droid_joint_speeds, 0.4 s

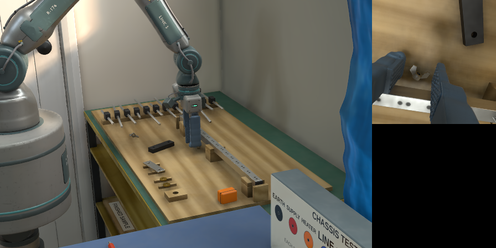R joints 3 41 110 0 29 -3, 547 -25 38, 0 0 -100, -2 100 0, 40. Torso joints 147. Base. Camera 177 -1748 707, 19 92 -33, 97 -22 -5

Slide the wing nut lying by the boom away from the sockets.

[0.01, 0.06, -0.01, 0.00, -0.05, -0.01, 0.55, 0.000, 0.000, 0.000, 0.000]
